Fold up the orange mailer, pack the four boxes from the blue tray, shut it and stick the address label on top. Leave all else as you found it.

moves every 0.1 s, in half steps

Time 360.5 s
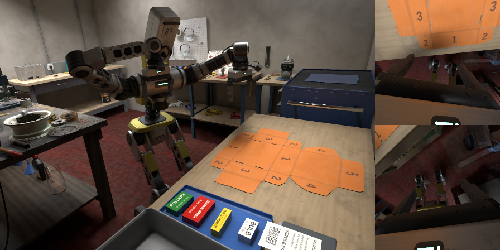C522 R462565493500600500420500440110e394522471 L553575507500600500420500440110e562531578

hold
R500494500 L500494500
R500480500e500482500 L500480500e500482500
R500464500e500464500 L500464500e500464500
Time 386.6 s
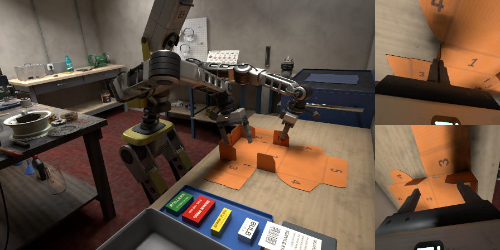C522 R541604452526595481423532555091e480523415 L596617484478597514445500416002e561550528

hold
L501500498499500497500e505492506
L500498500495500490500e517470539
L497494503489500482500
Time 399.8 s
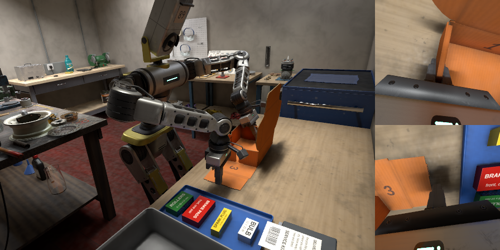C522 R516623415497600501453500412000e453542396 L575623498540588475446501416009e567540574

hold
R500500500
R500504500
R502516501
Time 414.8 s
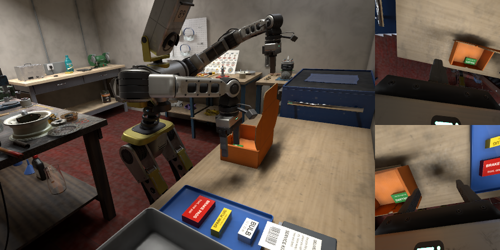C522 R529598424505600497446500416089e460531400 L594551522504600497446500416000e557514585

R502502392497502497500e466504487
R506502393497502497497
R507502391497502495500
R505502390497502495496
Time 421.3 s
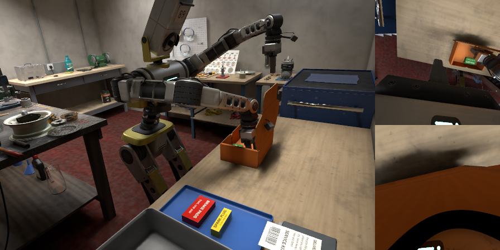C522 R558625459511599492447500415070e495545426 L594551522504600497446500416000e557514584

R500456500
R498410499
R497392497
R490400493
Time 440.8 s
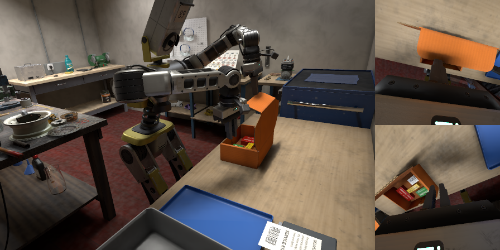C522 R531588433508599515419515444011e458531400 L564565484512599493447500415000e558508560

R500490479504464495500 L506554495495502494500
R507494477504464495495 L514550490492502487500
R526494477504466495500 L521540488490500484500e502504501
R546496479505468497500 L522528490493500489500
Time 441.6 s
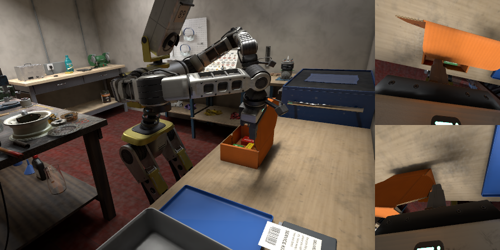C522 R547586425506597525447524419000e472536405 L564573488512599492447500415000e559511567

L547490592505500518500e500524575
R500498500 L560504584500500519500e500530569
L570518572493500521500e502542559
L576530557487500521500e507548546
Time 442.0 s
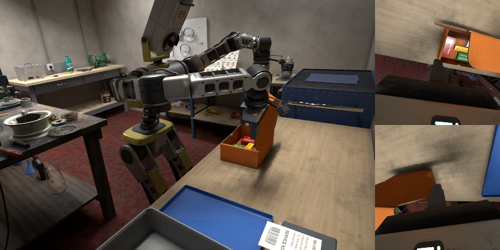C522 R548586425505597525447524419000e473536406 L577572509496600493447492415000e560518582

L579542535488500519500e512544516
L579548508488500517500e518534483
R501502498 L573552473491500514500
L562548450497500510500
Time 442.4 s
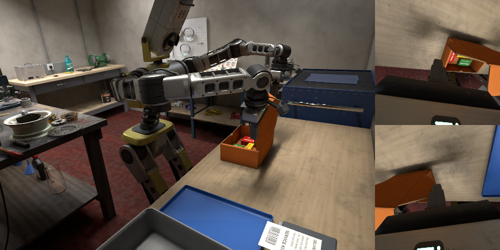C522 R548586425506597525447524419000e473535406 L594582511482597484450477417000e563526579

L536532459499500504500
hold
hold
L498498499500500500500
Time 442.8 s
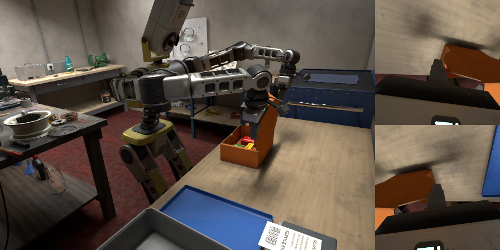C522 R548586425506597525447524419000e473535406 L599586506480597484450476417000e566529572

hold
hold
R502500507 L493500487
R504500514500502500500 L486500477
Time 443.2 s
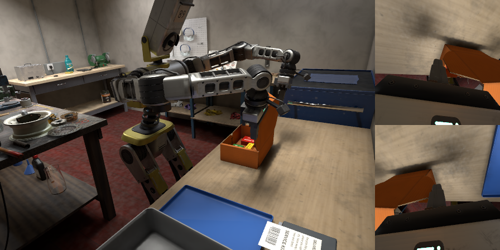C522 R548586425505597525447524419000e473535406 L598586505480597484450476417000e566529571

R498500514 L484500485502502501500
R488500513503500503500 L483500501503502503500
R481502521506500508500 L473500506504500508500
R477502528507500511500e500496500 L464502508505500512500
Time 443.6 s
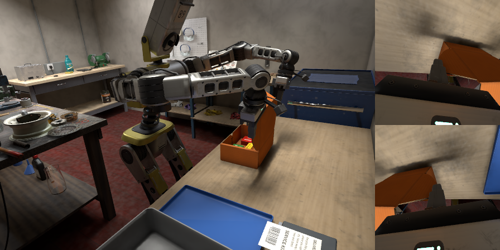C522 R546586428503596526445523420000e473535405 L594586504478597487450477416000e566528571

R476502537510498514500e505496504 L457502503507500517500
R481504542513500519500 L453502498511500520500
R489504549514500521500 L451504489512502523500
R497506551516500524500 L454506479513500525500
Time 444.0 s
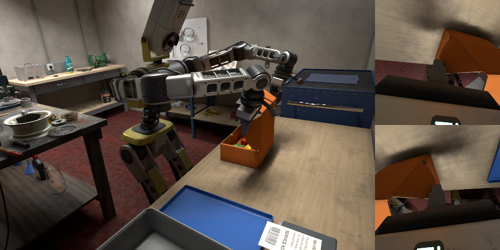C522 R542586435493594532443523421000e475535407 L586586505467594493453477415000e566528569

R507508552517500526500 L459508470514500528500
R516508549519500527500 L465506464516500528500
R520506542518500524500 L472504462515500526500
R520506536511500518500 L477506466511500518500e499512441
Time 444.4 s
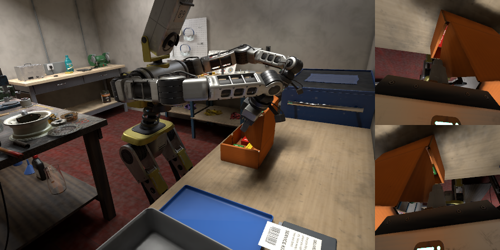C522 R544587446474585545438521424000e486540416 L577587499448585505457479412000e567532556

R506512527499500502500 L480512483499500502500e499496491
R487522521490500484500 L479522502490500484500
R475532519485500474500 L473530513487500475500
R473536521482498471500 L470536516484500472500
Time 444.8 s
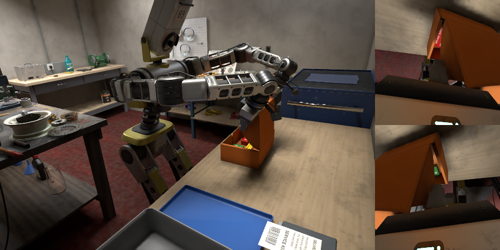C522 R543589450479588542439522424000e482539412 L574589497453588501457478413000e566529562

R473540519481498473500 L472540516484500470500
R473544519481498473500e457488470 L474542517484500470500
R474548515481498475500 L476546518486502471500
R472548510479498481500 L479548521492502472500
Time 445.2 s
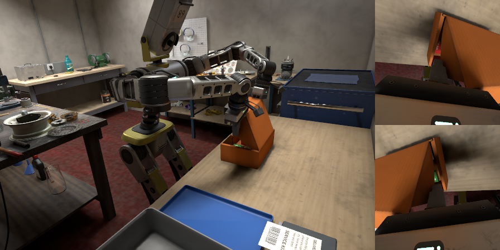C522 R537596453504596527446524420000e472536405 L568596501478596486451476416000e564528578

R467546498477498493500 L486546531503502476500
R460542486475500505500 L496542541514502481500
R462544488481500507500 L492544539514500488500
R468542501491500503500 L485542529509498492500
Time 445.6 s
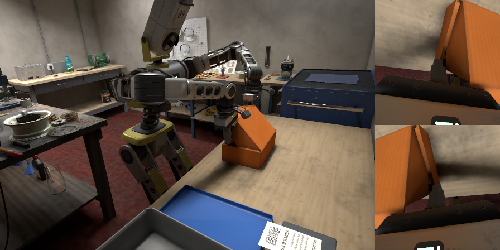C522 R530604453507599510447512416000e470535404 L565604508493599489446487417000e563528583

R479528506 L487526515
L496510505
R498502499499500502500
hold
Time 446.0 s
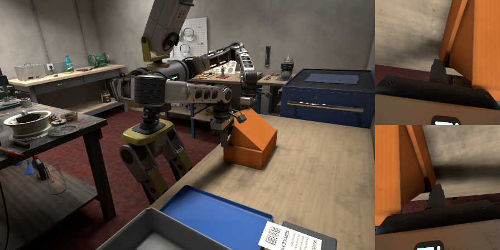C522 R527607454506599509447511416000e470536404 L563607510495599491447489416000e563529583

L507498498
L533484483506500506500
L561466466512500510500
L572454457512500510500
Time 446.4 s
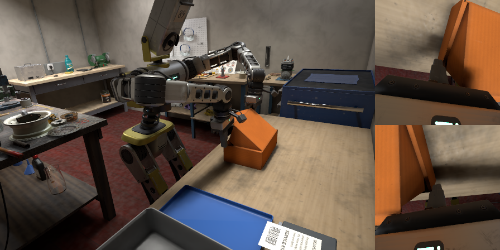C522 R527607454506599509447511416000e470536404 L570604507491600495447491416000e564528577

L568454456512502510500
L544462447514502510500
L514474433515500511500
L481486425515500511500
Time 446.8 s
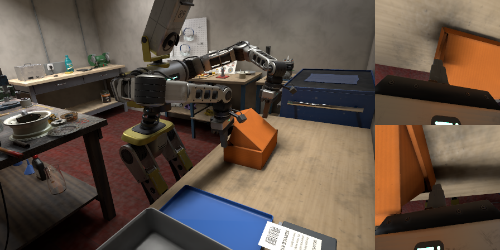C522 R527607453506599509447511416000e470536404 L579596495483598505447495416000e566527559

L455498421515500511500
L443508421512500508500e483502407
L442514430507500504500e482504423
L461516458
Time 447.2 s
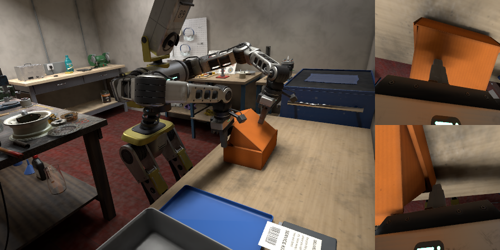C522 R527608453506599509447511416000e470536404 L568596479477596515447500415000e563528539

R497494503 L479518487
R481464513495500496500 L492512500
R466432523490500493500e484446503
R456416526486502490500
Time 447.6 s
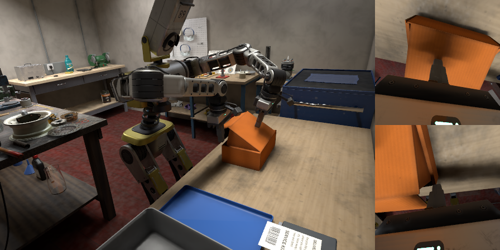C522 R524602455508600506447509416000e468530404 L565598477477596515447500415000e562529537

R459418531486502491500
R491442550488500492500
R524468570488500492500
R545488583488500492500
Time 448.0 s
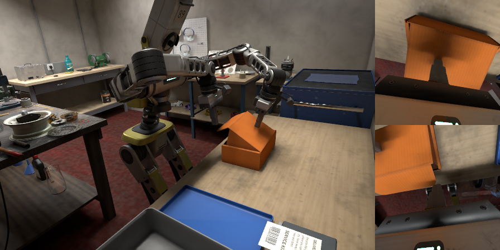C522 R521587467515599495447504415000e473519411 L565598477477596515447500415000e562529537

R553498586488500492500e584476587
R554514582492500493500e577488591
R550526574494500494500 L501504503500500500500
R538536541
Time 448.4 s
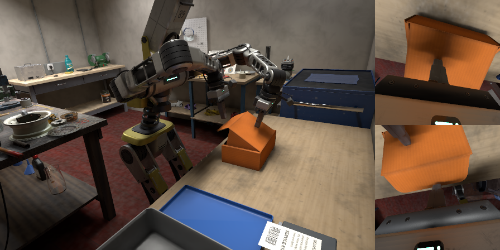C522 R532590484520597487447500415000e490517429 L565598477477596514447500415000e562529537

R527538506 L501504504
R526536485
R529532482 L501506504
R531524480 L499506504
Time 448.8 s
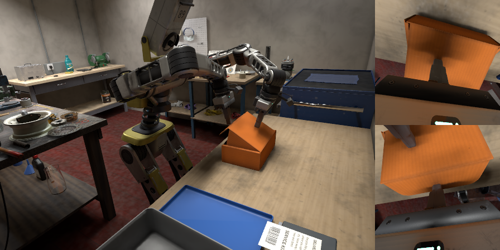C522 R538597483520597487447500415000e493522431 L565598477477596514447500415000e562529538

R529520480 L499508504
R516522490 L496512505
R501528498 L496516507
R490530505 L494518506
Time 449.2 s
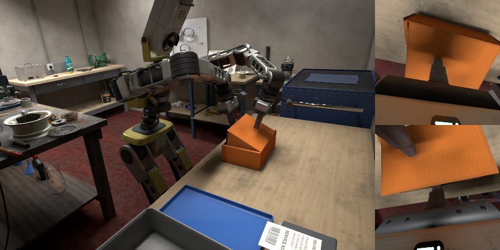C522 R541601482520597487447500415000e494525430 L564600477477596514447500415000e563530538

R482526503501502498500 L494518506
R463508484503512490500 L496520507
R442490463507522483500 L496522507497500495500
R447484433511526478500 L496524505491500482500
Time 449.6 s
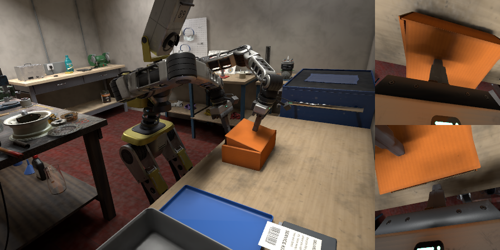C522 R533604478526596488440506420000e490524425 L563603478478597513447500415000e563531539

R462490413511526478510 L498524506485500474500
R470494403510526480506 L499522504485500474500
R472494401510524482507e400502423 L499518502486500477500
R472492401508524480500 L501516503490500484500
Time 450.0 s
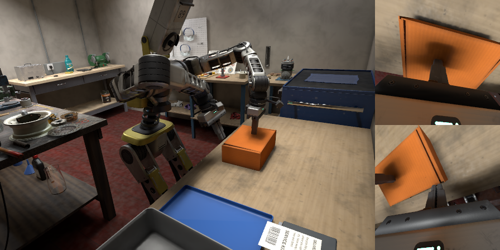C522 R526602461537592489429521432002e470524407 L563607478494600504447500416000e564527545

R472492401508526480506 L501512503496500492500
R470494401510526480500 L501510503499500497500
R471492399510526480500 L501502504
R471492399508526480500 L503474516
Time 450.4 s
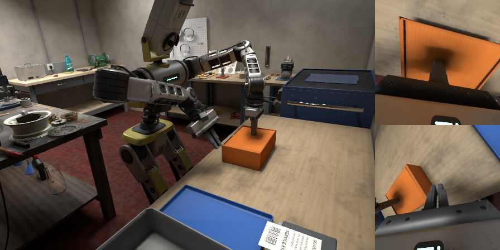C522 R520601440549586488423537448006e443530396 L563608478500600500446500416000e564526546

R471492399508526480503e369536489 L505442531e495464536
R471492399510526480500e375544503 L508426542
R473492397508526480500e381552511 L510434549
R480496397508526480500 L508462534
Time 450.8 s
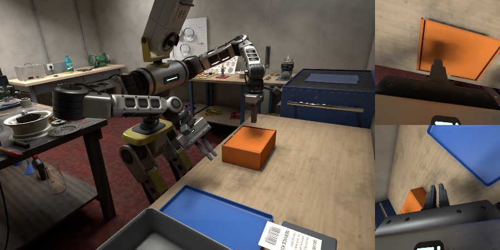C522 R512599415560578482422554469008e415540396 L564595487500600500446500416000e563519556

R488498398510526480505
R500500398511528478500
R512504401509528478504
R525508405509528478500 L500500500
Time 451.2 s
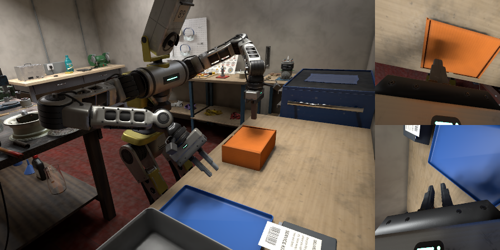C522 R512599394568569475427568489017e405545399 L565593488500600500446500416000e563518558

R533510406511526478504
R541512408511526478500
R543512409511528478503
R545512409511528478500
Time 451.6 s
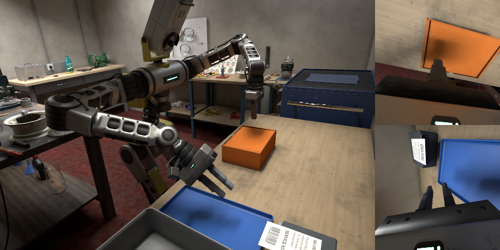C522 R519601376572561467437578506024e412546397 L565593488500600500446500416000e563518558

R545512409509526478504e557506486
R545514409509526478500
R543512417508526480500
R526508449506516487500
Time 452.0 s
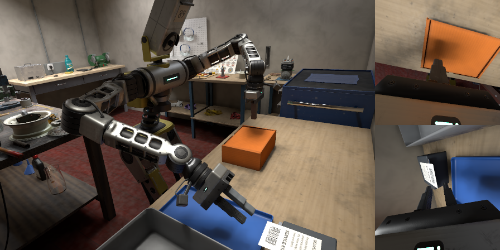C522 R529604354573551455455586525028e423549394 L565593488500600500446500416000e563518558

R510502482
hold
R501500503500502500500
hold
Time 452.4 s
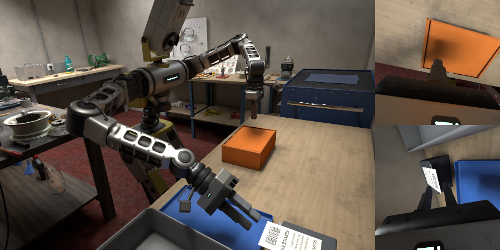C522 R530605351573550454458587527028e425550394 L565593488500600500446500416000e563518558

hold
R516510490
R531520480
R541520477
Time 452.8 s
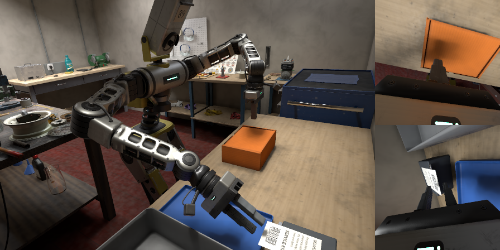C522 R533607349573550454458587527028e429551394 L565593488500600500446500416000e563518558

R536510478500500500497
R523492486
R508476494
R501474498500500500487
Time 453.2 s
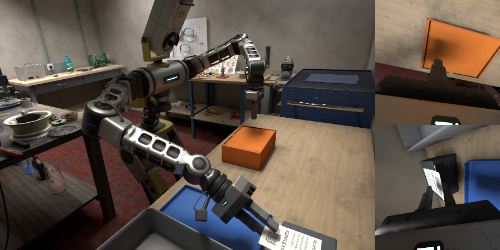C522 R538607346573550454458587527025e435550394 L565593488500600500446500416000e563518558

R500486500500500500475
R499498502
R497496501
R496462505500494500500
